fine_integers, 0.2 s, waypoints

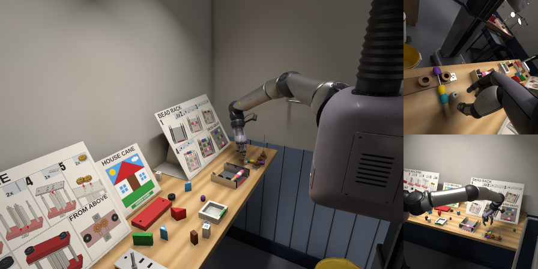R 391 -462 58, -4 -13 -99, -39 91 -11, 16, tips 12 20 105, 12 60 106, 5 36 63, -8 34 56. Base. Camera 148 480 522, 40 -84 -36, -91 -42 -2
39090,-46177,5766,6134,-30101,1871,1570,1237,1972,10451,1241,5955,10581,519,3649,6266,-807,3357,5565,0,0,0

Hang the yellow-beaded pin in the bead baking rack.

39220,-47300,5177,2874,-30475,1921,1623,1302,1933,10453,1271,6027,10646,515,3646,6273,-807,3360,5506,-2,-6,-2
